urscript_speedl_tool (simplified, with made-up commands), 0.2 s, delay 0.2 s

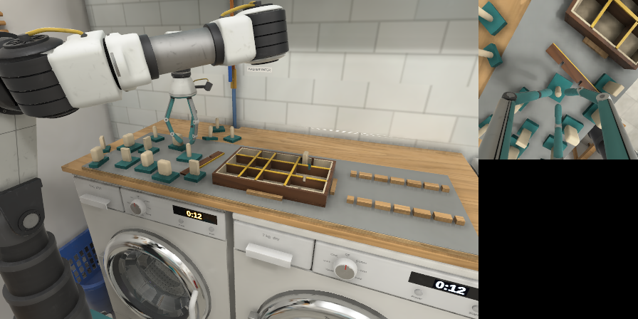R -178 340 887, 0 100 0, -31 0 -95, 31, tips 0 -22 199, 19 11 200, -19 11 199. Base. Camera 427, -1 43 90, 100 2 0

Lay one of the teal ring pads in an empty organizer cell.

speedl(in_tool([-0.003, 0.002, 0.022, 0.00, 0.00, 0.00]), a=5)
rq_move(227)
set_thumb([0.000, 0.014, 0.000])
set_index([-0.013, -0.008, 0.000])
set_middle([0.006, -0.003, 0.000])
set_base([0.000, 0.000, 0.00])
